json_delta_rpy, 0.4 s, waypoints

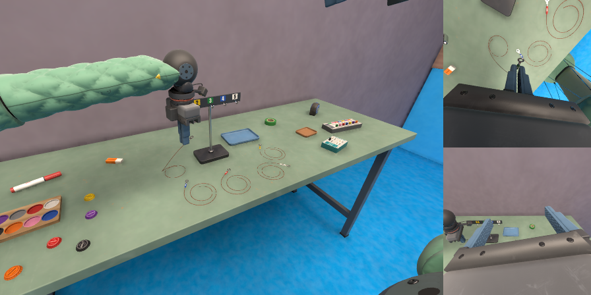R 496 -540 1377, 98 -6 -21, 0 -97 26, 110. L 678 -194 1015, 3 4 -100, -98 -22 -4, 5. Camera 140 -47 1320, 76 -39 -52, -46 -89 0

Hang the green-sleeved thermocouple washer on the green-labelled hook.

{"right": {"position": {"x": 0.2, "y": 0.3, "z": 0.0}, "rotation": {"roll": -0.1, "pitch": -0.1, "yaw": 0.0}}, "left": {"position": {"x": -3.8, "y": -42.8, "z": 25.8}, "rotation": {"roll": -7.1, "pitch": -2.4, "yaw": 24.6}, "grip": 0.00}}
